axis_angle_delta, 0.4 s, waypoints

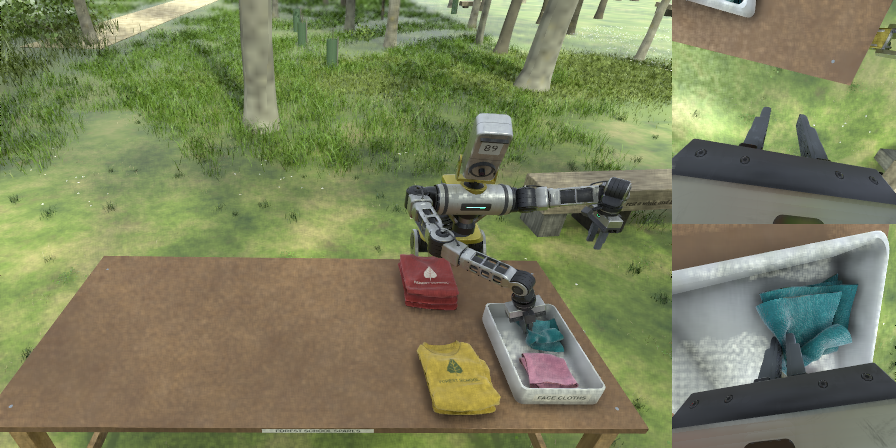R 558 74 782, 0 33 -94, 1 94 33, 8. L 357 333 991, 0 0 -100, -100 1 0, 37. Base. Camera 1504 -596 1803, -84 3 -54, 2 100 2

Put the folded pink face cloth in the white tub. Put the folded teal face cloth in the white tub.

right position: -0.1 -1.3 0.3; rotation: -0.99 -0.01 0.11 4.5; gripper: 3.5
left position: 0.0 0.0 0.0
